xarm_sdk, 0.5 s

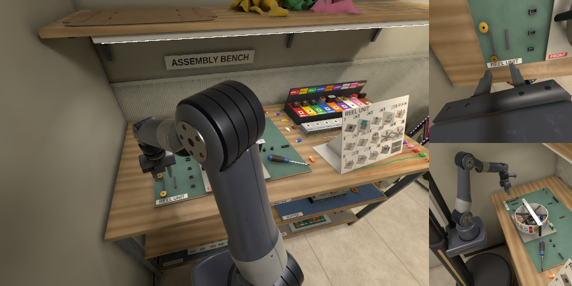R 443 226 136, 0 0 -100, 14 -99 0, 40. Base. Camera 20 134 688, 70 -18 -70, -25 -97 0
arm.set_servo_cartesian([443.4, 226.4, 136.1, -179.9, -0.2, 8.1])
arm.set_gripper_position(311)
base.move(0.0, 0.0, 0.0)

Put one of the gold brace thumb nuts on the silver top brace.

arm.set_servo_cartesian([437.5, 248.5, 68.1, -180.2, -0.1, 14.9])
base.move(-0.1, 0.0, 0.0)
